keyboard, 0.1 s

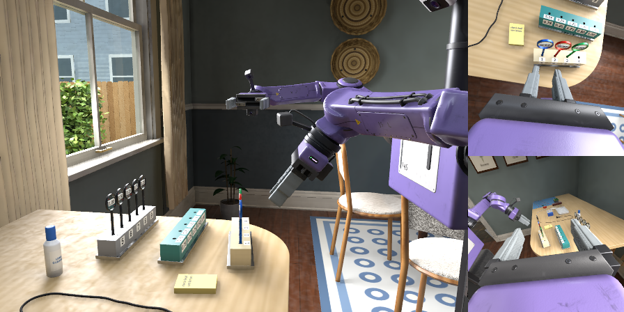R 35 52 1120, -26 7 -96, -96 1 26, 94. L 89 214 705, -58 80 11, 15 -3 99, 28. Camera 364, 0 19 98, 100 0 0

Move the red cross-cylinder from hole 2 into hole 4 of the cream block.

L> a3 f8 w10 k1 q2 l2
